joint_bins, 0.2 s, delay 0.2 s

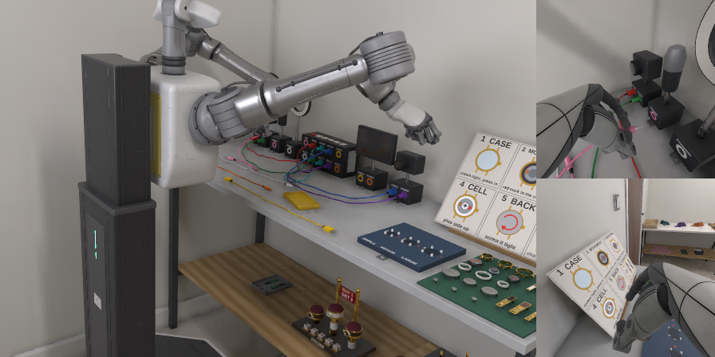R joints 112 79 -106 108 -116 87 -28, 641 -400 257, 58 0 -81, 0 -100 0, 22, tips 15 24 122, 17 77 124, 7 47 80, -11 44 71. L joints 98 64 -108 102 -120 80 -21, 661 348 94, 46 -4 -89, -8 -100 0, 0, tips 18 -41 122, 22 -60 123, 7 -49 67, -11 -47 60. Torso joints 636. Base. Camera -718 -1358 655, 60 73 -32, 78 -62 6

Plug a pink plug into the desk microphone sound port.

128 128 128 128 128 128 128 54 128 128 128 128 128 128 128 128 128 128 128 128 119 123 128 111 128 122 126 0 128 127 128 128 128 128 128 128 128 128 128 128 128 128 128 128
